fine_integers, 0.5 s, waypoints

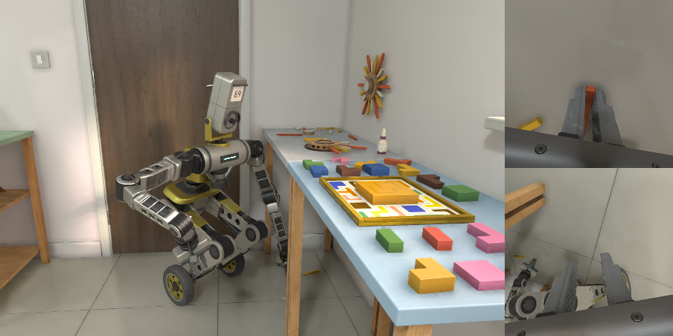R 382 -410 494, -8 39 -92, -30 -89 -35, 28. L 190 386 18, 9 17 -98, -97 -23 -13, 10. Base. Camera 1255 -1100 1145, -65 71 -26, 74 67 0
38169,-41037,49447,-27196,3955,1930,2786,19014,38634,1789,-23197,18217,461,969,0,0,0

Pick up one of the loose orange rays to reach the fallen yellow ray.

38168,-41039,49448,-27196,3955,1928,2786,13142,41676,2264,-22203,20014,1397,828,5,7,-4
